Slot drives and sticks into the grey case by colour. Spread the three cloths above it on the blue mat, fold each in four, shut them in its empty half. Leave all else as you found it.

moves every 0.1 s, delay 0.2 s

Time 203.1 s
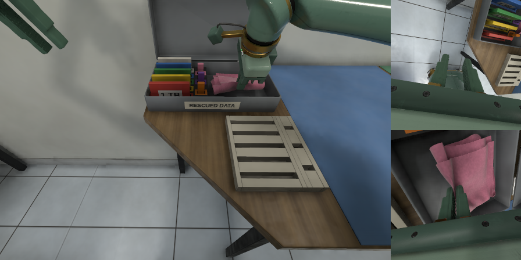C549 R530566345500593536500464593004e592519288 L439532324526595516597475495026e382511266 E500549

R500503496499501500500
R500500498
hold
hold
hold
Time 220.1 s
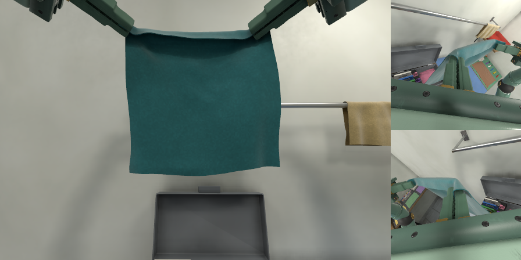C494 R522454310429529564571530564002e591503265 L474457310570529565571470436002e406505265 E500494

hold
hold
hold
hold
hold
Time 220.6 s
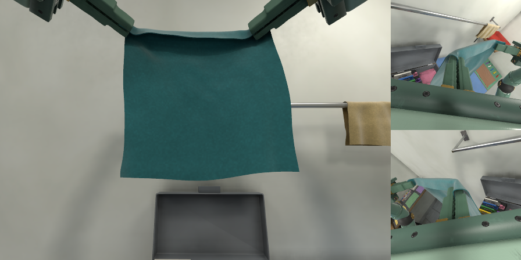C494 R522454310429529564571530564002e591503265 L474457310570529565571470436002e406505265 E500494

hold
hold
hold
hold
hold
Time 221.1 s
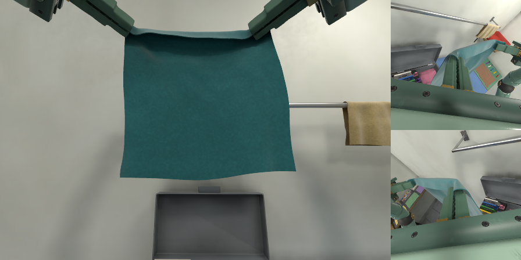C494 R522454310429529564571530564002e591503265 L474457310570529565571470436002e406505265 E500494

hold
hold
hold
hold
hold
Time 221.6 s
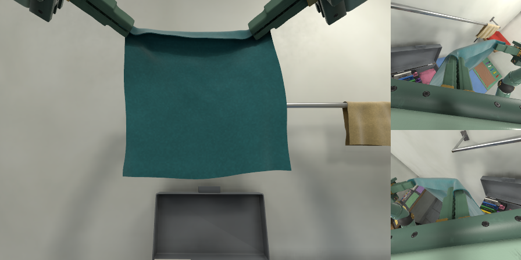C494 R522454310429529564571530564002e591503265 L474457310570529565571470436002e406505265 E500494

hold
hold
hold
hold
B499496500
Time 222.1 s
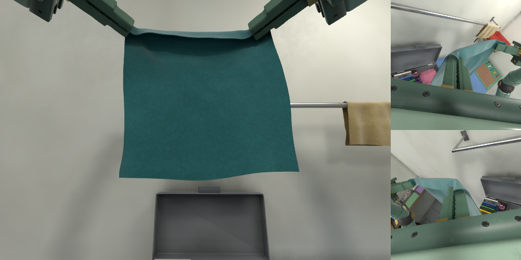C494 R522454310429529564571530564002e591503265 L474457310570529565571470436002e406505265 E500494

B498488500
B497480500
B495473500
B494466500
B493460500
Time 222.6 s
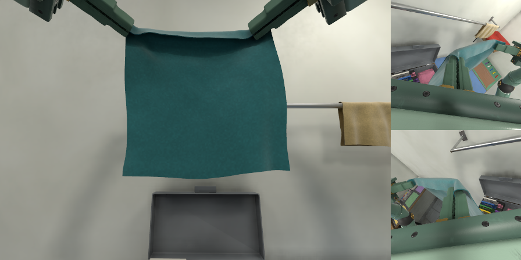C494 R522454310429530564571530564002e593503264 L474457310570529565571470436002e407505264 E500494

B492454501
B492449501
R501499498 B491444500
B490440500
B489440500
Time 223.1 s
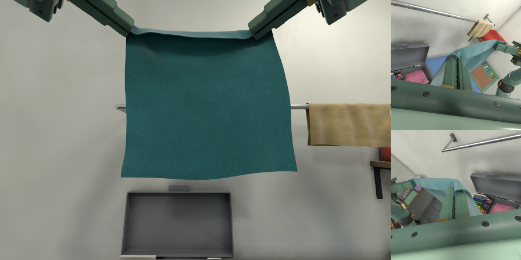C494 R522454310429530564571530564002e595503264 L474457310570529565571470436002e409505264 E500494

B489437501
B489437501
B489437500
B490439500
B491443500
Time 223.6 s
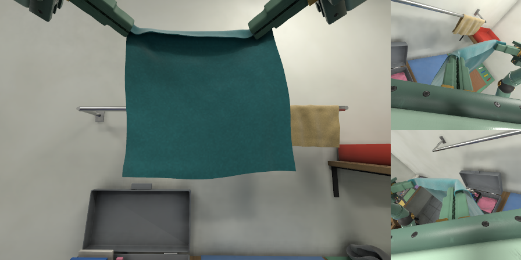C494 R522454310429529564571530564002e594503264 L474457310570529565571470436002e409505264 E500494

B491445500
B491450500
B492456501
B494462501
R497500500 B495468500
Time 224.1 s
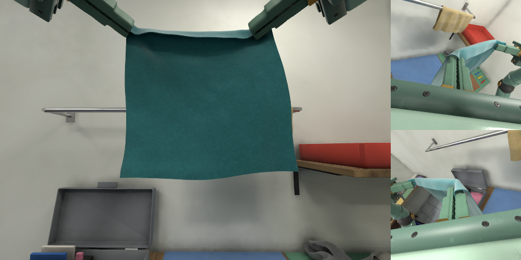C494 R522454310429529564571530564002e592503265 L475457310570530565571471436002e407505264 E500494

B496476500
B497483500
B498491500
hold
hold
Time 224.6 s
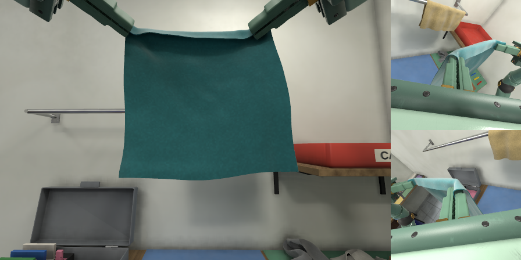C494 R522454310429529564571530564002e591503265 L475457310570530565571471436002e405505265 E500494

hold
hold
E500502
E500515
E500542
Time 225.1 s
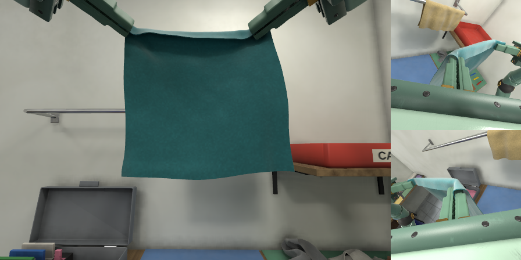C494 R522454310429529564571530564002e591503265 L474457310570529565571470436002e406505265 E500494

E500576
E500607
E500627
E500633
E500626
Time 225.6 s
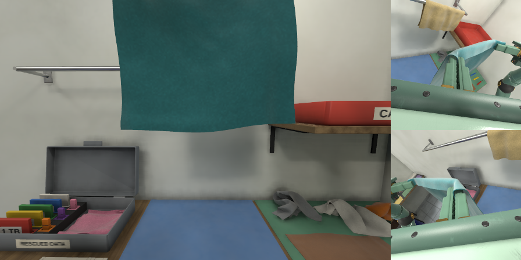C514 R522447308429529564571530564002e591496263 L475449308570529565571470436002e406497263 E500514

E500603
E500570
hold
hold
hold
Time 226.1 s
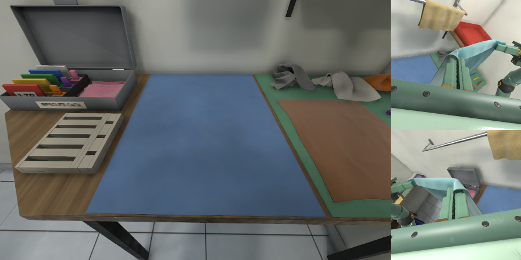C547 R522434311429529564571530564002e591483266 L475436311570529565571470436002e406484266 E500547

hold
hold
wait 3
R500501499 L500501499
R500507502498500500500 L500507502498500500500
R501515505496500500500 L501514505496500500500
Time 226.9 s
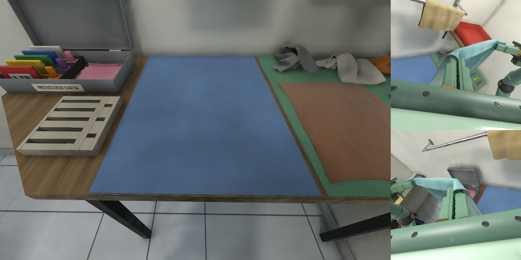C549 R522433311429529564571530564002e591482266 L475436312570529565571471436002e405484266 E500549

R502523509494500500500 L501522509494500500500
R502528510493500500500 L502528511493500500500
R502531511492500500500 L501530512492500500500
R502531512492499500500 L501530512492501500500
R502531512492499500500 L502530512492501500500
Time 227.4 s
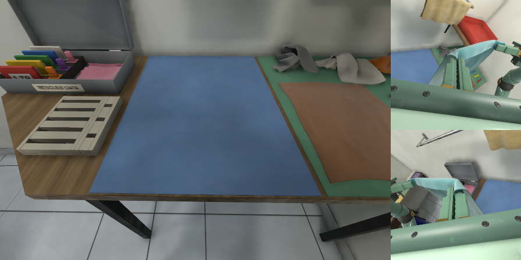C549 R523445316430535562571536560002e595489270 L475447316570535562571464439002e402490271 E500549

R502531513492500500500 L501530513492500500500
R501530512493500499500 L501529513493500500500
R501530512493500499500 L501529512493500500500
R501530513492500500500 L500529513492500500500
R501530514492500500500 L500528514492500500500
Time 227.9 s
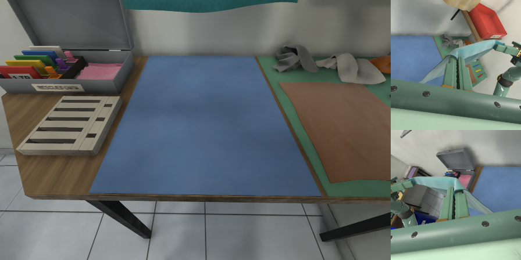C549 R524462323429544556571544555002e599499275 L476464324571543556571456445002e399499276 E500549

R500529514493500500500 L500528514492500500500
R500529514493500500500 L500528515493500500500
R500528515493500500500 L500528516494500501500
R500528516494500500500 L500528517494500501500
R500527517494500500500 L500527517494500500500
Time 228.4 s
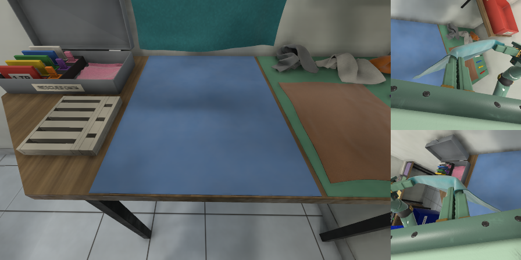C549 R524479332429551549571552548002e601507279 L476480332571551549571448451002e398507280 E500549

R500528518494500500500 L500527518494500499500
R500528518494500500500 L500527519494500500500
R501527517494500500500 L500527518494500500500
R501527515494500500500 L500527516494500500500
R500528514494501499500 L500527515494499500500
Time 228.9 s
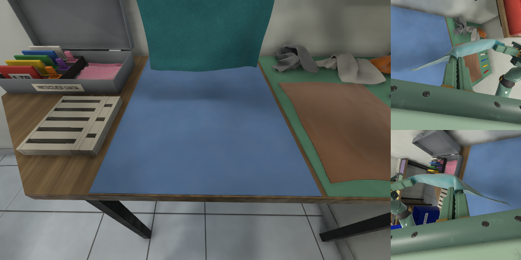C549 R524494342429557542570557542002e600515283 L476496342571557542571443457002e399515284 E500549

R500529513494501500500 L500528514494499500500
R500530511494500500500 L500530511494500500500
R500531507493500500500 L500530507493500500500
R500528502493500500500 L500527503493500500500
R500516499495500500500 L500516499495500500500
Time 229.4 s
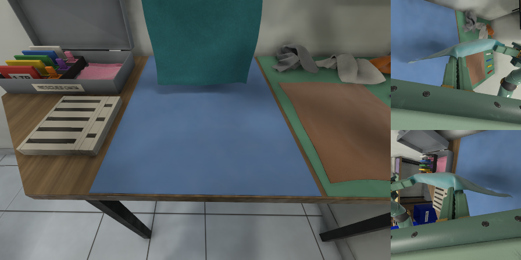C549 R524511350429561535571561535002e599522286 L476513350571561535571439465002e400522286 E500549

hold
R500499498 L499499498
hold
hold
hold
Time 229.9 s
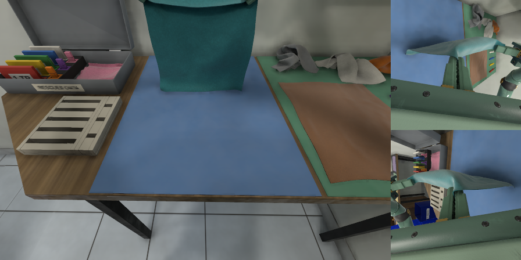C549 R524517350429563531571563531002e599524286 L476519350571563531571437468002e400524287 E500549

R500510489496500500500 L500510489496500500500
R500522478493500500500 L500522479492500500500
R500525476492500500500 L500526476491500500500
R500525475491499500500 L500525475492500500500
R500524475492499500500 L500523475492500500500
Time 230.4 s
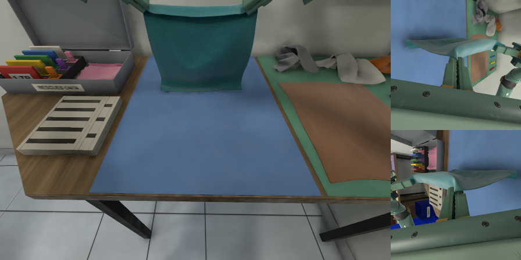C549 R524523344429565528571565527002e604529284 L476525344571565527571435473002e396529285 E500549

R500523474492500500500 L500524475492501500500
R500522474492500500500 L500523475492501500500
R500522473492499500500 L500523474492500500500
R500522473492499500500 L500522473492500500500
R500522474492500500500 L500522474492500500500
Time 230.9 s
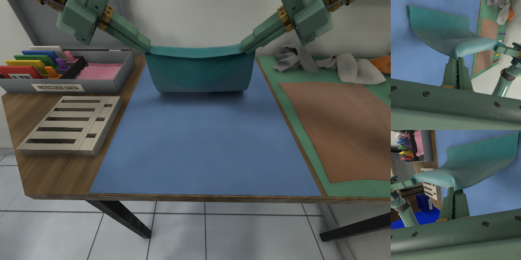C549 R524537331429569517571569517002e610537279 L476538331571568517571431483002e389537280 E500549

R500522474493500500500 L500522474493501500500
R501521474494500500500 L500522474494501500500
R501521473495500500500 L500522473494500501500
R500521473495499500500 L500522474495500501500
R500521473495499500500 L500521474495500500500
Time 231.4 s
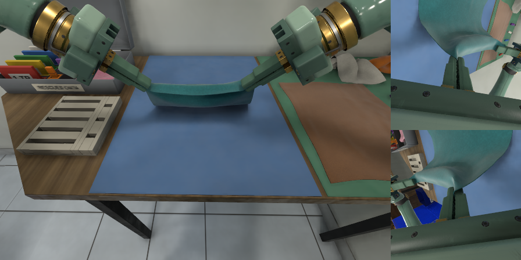C549 R524549317429570509571570508002e616544273 L476551316571570508570429492002e383544275 E500549

R500520473495500500500 L500521473495500500500
R500519472495500500500 L499519473495500500500
R500518472495500500500 L499518473496500500500
R500516472 L500517472497501500500
R500515471 L500516471
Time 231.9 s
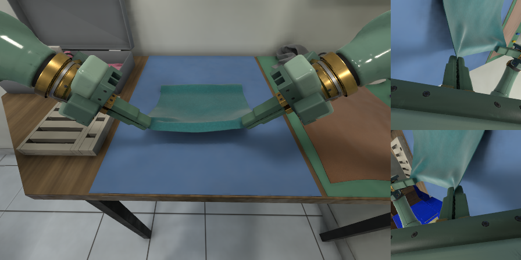C549 R524561302429571502571571502002e622550266 L476563302571571502571429499002e378550267 E500549

R500512472499499500500 L500513473499500500500
R501510474 L500511475
R501508480 L500508480
R500505486 L500505486
R500503492 L500503492
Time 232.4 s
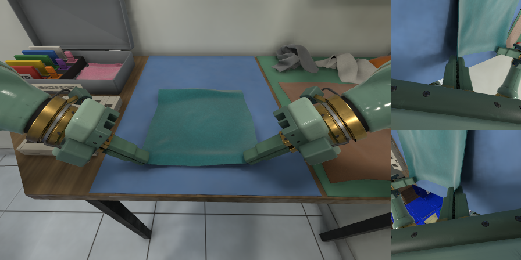C549 R524569287429571500571571500002e626552258 L476570287571570500570429500002e373553260 E500549

hold
hold
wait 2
L500499500
R500500501
L500500500
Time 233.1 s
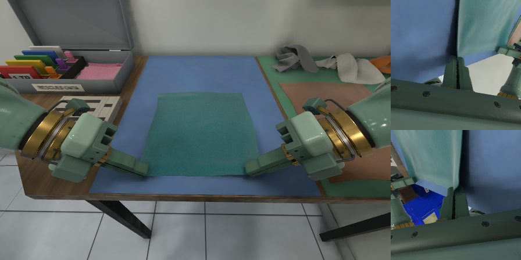C549 R524570285429571500571571500002e627552257 L476572285571570500570429500002e373553259 E500549

hold
R500499499
L500499500
R500499499500500500512 L500499500500500500512
hold
hold
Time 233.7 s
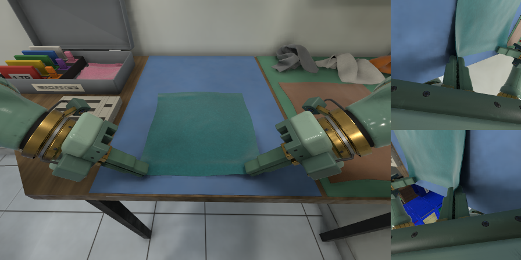C549 R524570285429571500571571500013e627552257 L476572285571570500570429500012e373553259 E500549

R501499500 L499499499
R503499500 L498499499
R508497499 L493497499
R514494499500500500504 L487494499500500500504
R518489499 L482489499
R520485500500500500508 L479485499500500500508
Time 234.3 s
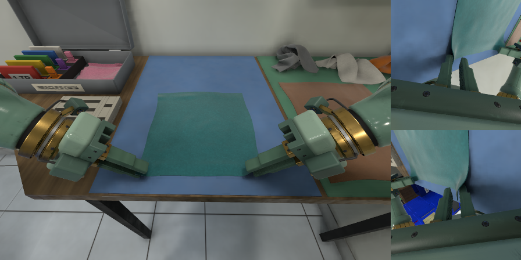C549 R527569285429571500571571500014e629550254 L474571285571570500570429500015e371551256 E500549

R518480500 L482480499
R512476500 L488476499
R506482499 L495482499
L498492499
hold
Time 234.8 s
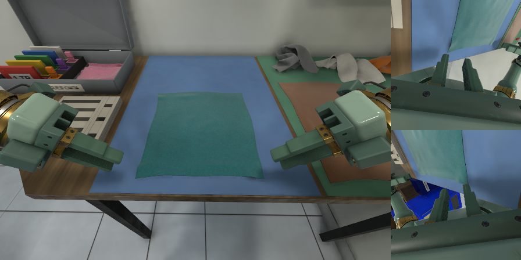C549 R536560285429571500571571501026e632545249 L465561285571571501571429500026e367546251 E500549

hold
R497498509500500497500 L507500500500500503500
R493497518501500493504 L514499501500500507504
R489497527501500490500 L520500501500501511500
R487496532501501488504 L523500500500501514504
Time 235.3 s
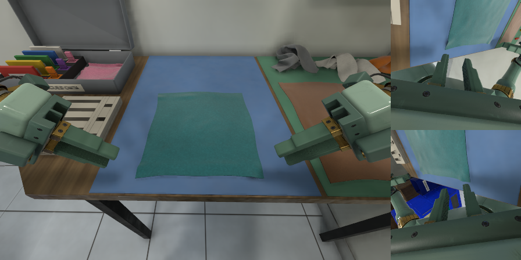C549 R535558288432573500573568501026e629546256 L467560285568573500573432500026e370546257 E500549

R486496533502501487500 L524500501500500514500
R485497533502500487500 L523500501500499514500
R485499533502500487500 L521500500501500514500
R484500534502501487505 L521500501501500514504
R483500534502501487500 L520501501501500513500
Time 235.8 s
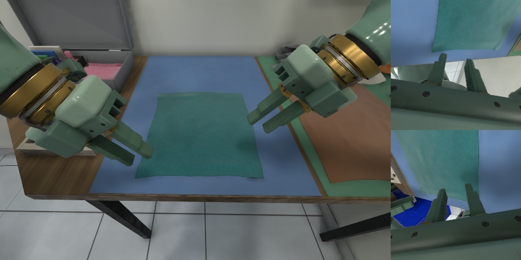C549 R528557305450586501586550501033e613538278 L479561286548588500588452500033e389539280 E500549

R482501533502501488500 L519502501500500512500
R480503532502501488500 L518502501500500511500
R478505533502501488503 L518503501501500510504
R477506532502501489500 L517505501501500510500
R478507531502501489500 L517506501500500510500
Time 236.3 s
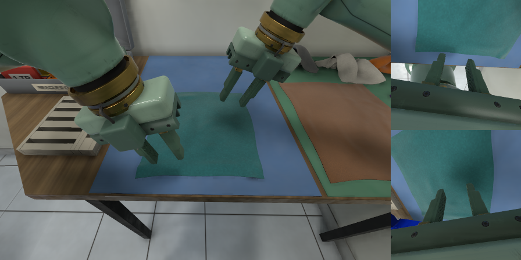C549 R517558324471596503596528501041e591527291 L490562287526597500597474499041e408528292 E500549

R479509529502501488500 L516507501500500510500
R481510527502500489503 L514508500500500510503
R484511524502500490500 L512510500501500509500
R488513519501501492500 L510511499501500507500
R492514513501500495500 L507512499500500504500
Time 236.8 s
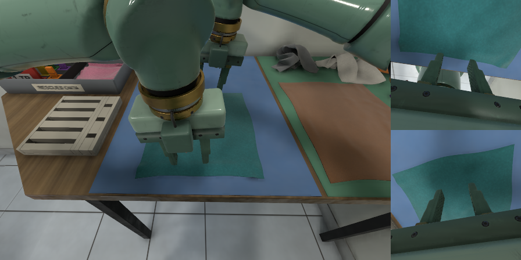C549 R506563340492600505600508500044e565521296 L499566288506600500600494499044e426522296 E500549

R495513508501500497500 L505511500500500503500
R498508504 L503506499
hold
hold
hold
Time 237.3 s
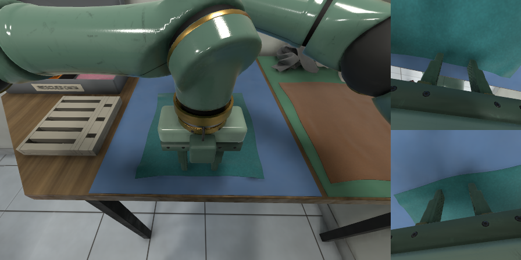C549 R503569346500600505600500500044e557522296 L502572287499600500600501499044e431522296 E500549

R500500500 L500500500
R501503501 L500503500
R502506502 L499506499
R502507502 L499507499
R501506501 L500506499
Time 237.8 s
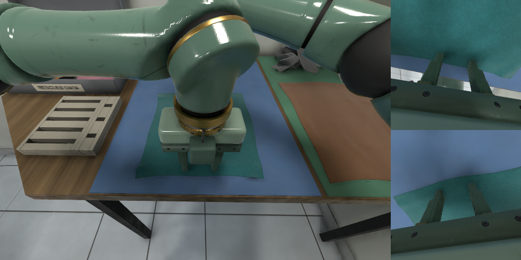C549 R503571346500600505600500500044e558523297 L501573288500600500600500499044e430523297 E500549

R500505500 L500504499
R500503500
R500503500
L500502499
hold
R500502500
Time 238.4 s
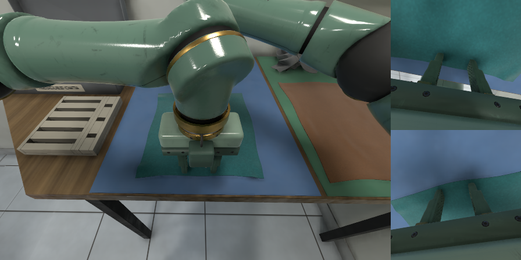C549 R503573347499600505600501500044e558525297 L501575288500600500600500499044e430524297 E500549

hold
hold
R500502500500500499493 L500501499500500500493
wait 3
R501501500501500500495 L500502499500500501495
hold
